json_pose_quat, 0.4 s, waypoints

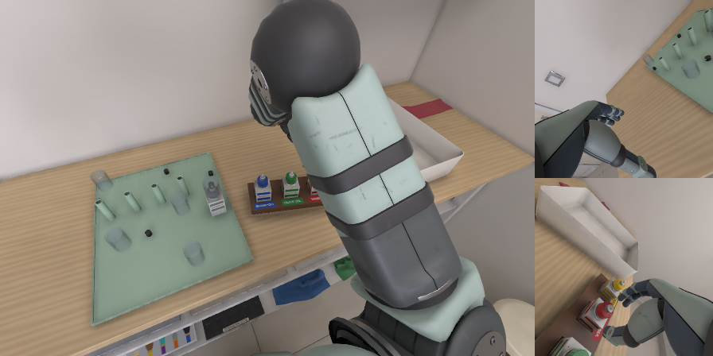R 433 -396 140, 0 0 -100, -50 -87 0, 42, tips 12 12 104, 20 67 105, 6 66 105, -8 34 55. L 457 326 204, 0 0 -100, -100 0 0, 81, tips 13 10 103, 18 -89 104, 3 -89 105, -11 -90 102. Base. Head -33 48. Camera 120 -43 598, 56 -36 -75, -54 -84 0
{"right": {"position": [0.433, -0.396, 0.140], "rotation": [0.001, -0.966, 0.258, -0.001], "gripper": 0.042, "thumb": [0.012, 0.012, 0.104], "index": [0.020, 0.067, 0.105], "middle": [0.006, 0.066, 0.105], "ring": [-0.008, 0.034, 0.055]}, "left": {"position": [0.457, 0.326, 0.204], "rotation": [0.001, 0.707, -0.707, -0.001], "gripper": 0.081, "thumb": [0.013, 0.010, 0.103], "index": [0.018, -0.089, 0.104], "middle": [0.003, -0.089, 0.105], "ring": [-0.011, -0.090, 0.102]}, "base": [0.000, 0.000, 0.000], "head": [-0.574, 0.845]}

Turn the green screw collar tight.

{"right": {"position": [0.452, -0.353, 0.143], "rotation": [0.000, -1.000, 0.019, 0.000], "thumb": [0.013, 0.011, 0.104], "middle": [0.006, 0.067, 0.105], "ring": [-0.008, 0.034, 0.054]}, "base": [0.000, -0.001, 0.000]}
